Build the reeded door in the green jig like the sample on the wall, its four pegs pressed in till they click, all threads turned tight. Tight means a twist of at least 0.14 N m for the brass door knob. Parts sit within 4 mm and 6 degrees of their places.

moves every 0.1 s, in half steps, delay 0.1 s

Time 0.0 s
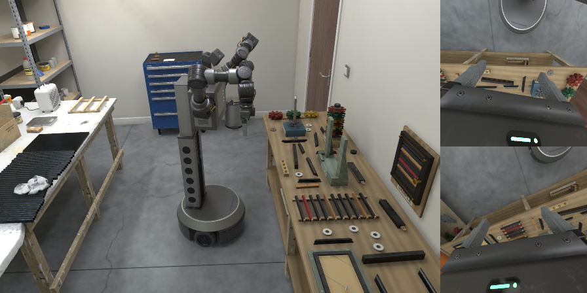C529 R525693641500600500520500598110e466625662 L534702767499600500519500598110e543623831

hold
R500496500 L500496500
R500486500e500486500 L500486500e500486500
R500472500e499472497 L499472502e502472501
R499460502e500462500 L499462502e502462501
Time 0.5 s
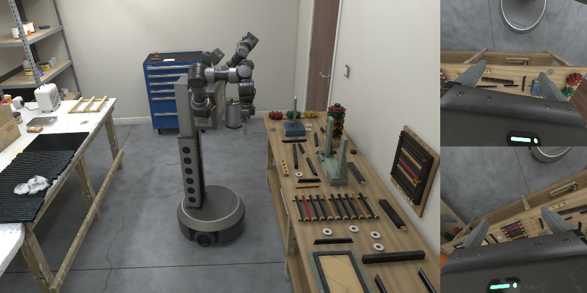C529 R526690641500600500520500598110e466622662 L534699767499600500519500598110e543620831

R499452502e502456505 L499452502e496456503
R500448500e502454505 L500448500e495454502
R500456500e501456503 L500456500e498458499
R499460502e500460500 L500460500e500460500
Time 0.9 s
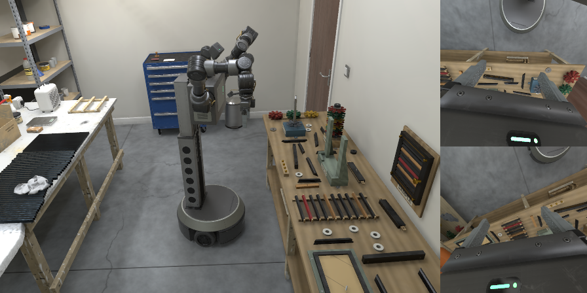C529 R525680641500600500520500598110e466615663 L534690767499600500519500598110e543613831

R500460500e500462500 L500462500e500460500
R500460500e500460500 L500460500e500460500
R499462502e500460500 L499460502e500460500
R499462502e500460500 L499462502e502462501
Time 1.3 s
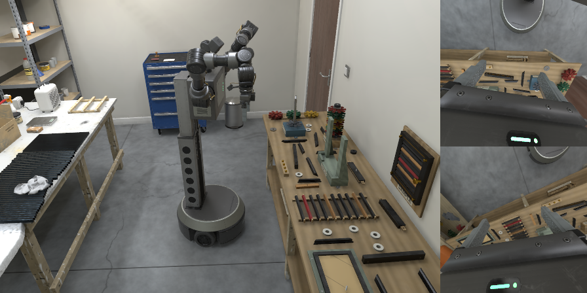C529 R525671641500600500520500598110e466603663 L534680767499600500519500598110e542601831

R500460500e500460500 L500462500e500462500
R502460501e500460500 L502460501e500460500
R502460501e501460498 L500460500e500460500
R500462500e499462497 L500462500e503460499
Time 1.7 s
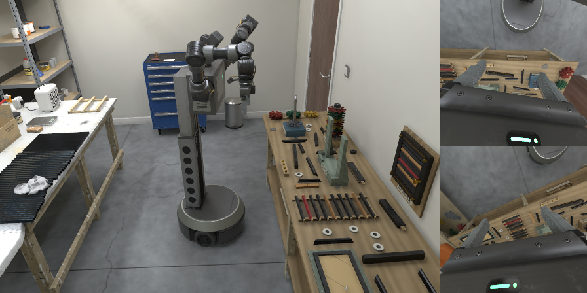C529 R526662641500600500520500598110e466595663 L534671767499600500519500598110e542592831

R500468500e497464494 L500470500e505464498
R499482502e497476492 L499482502e508476497
hold
hold
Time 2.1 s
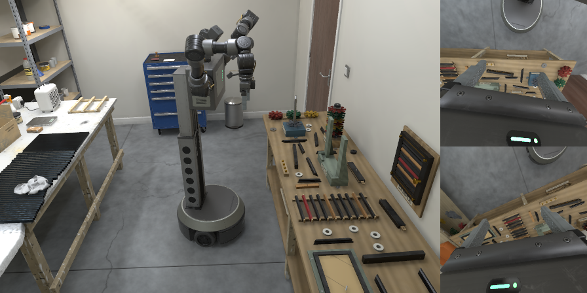C529 R525658641500600500520500598110e466589662 L534667767499600500519500598110e544587831

hold
hold
hold
B500500497
B500500484
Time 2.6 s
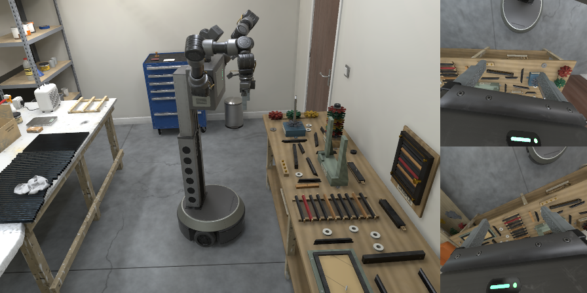C529 R525658641500600500520500598110e465589662 L534667767499600500519500598110e544587830

B500500466
R496500495 L497500496 B500500452
R492500494 B500500449
L496498495 B500500457
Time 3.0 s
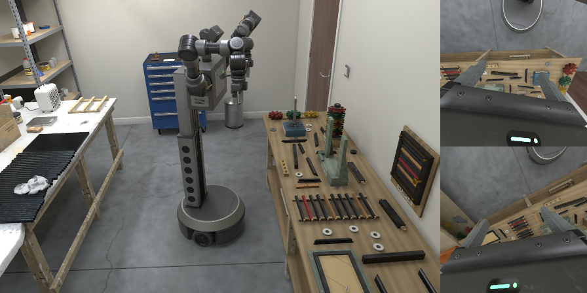C529 R509657634500600500530500595110e449589662 L531667759499600500530500596110e548587819

B500500472
B501500489
R511496508 L507500508 B503500494
R511498506 B506500488
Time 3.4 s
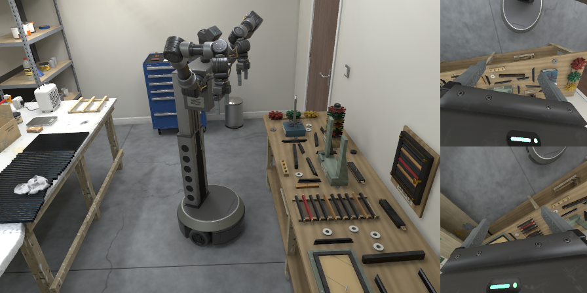C529 R496658630501600500537499593110e442589663 L528666753500600500536500593110e549587814

B510500478
R495502493 B514500469
B518499461
R497502496 B521499453
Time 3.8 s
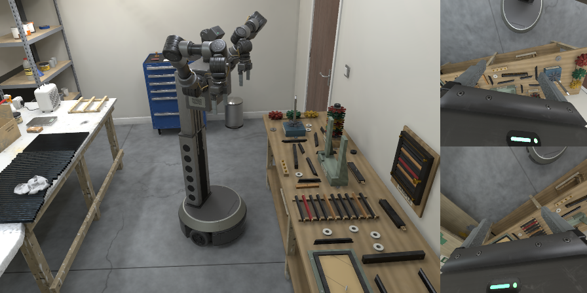C529 R489657627500600500544500590110e436589663 L530666746499600500543500590110e557587803

B524499448
B527499442
R501498503 L502500501 B530498435
B531498430
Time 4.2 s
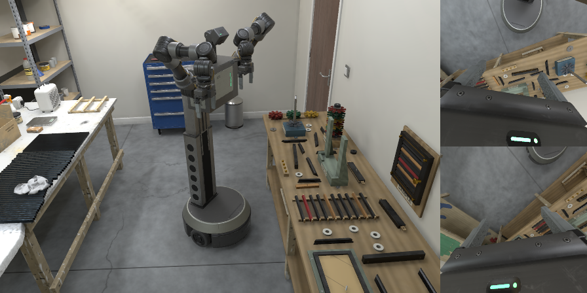C529 R474657620500600500557500583110e428589663 L532666733499600500556500583110e565587787

R496502495 B533498428
B535497425
L498500499 B536497422
B537497420
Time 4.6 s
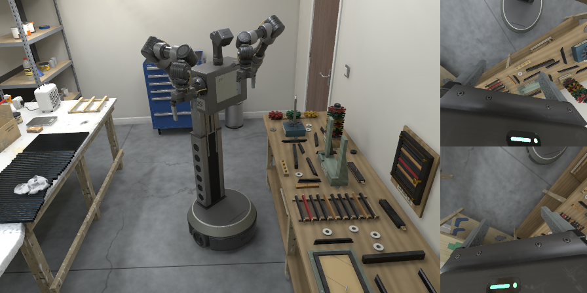C529 R444658613500600500576500565110e408589668 L529666708499600500575500566110e576587748

B537497420
B537497420
B536497422
B535497424
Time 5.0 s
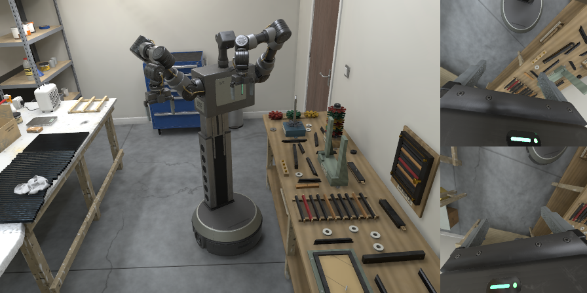C529 R419657614500600500588500547110e397589674 L522667688499600501588500548110e577587721

B534497427
B532497431
B530498435
B528498441
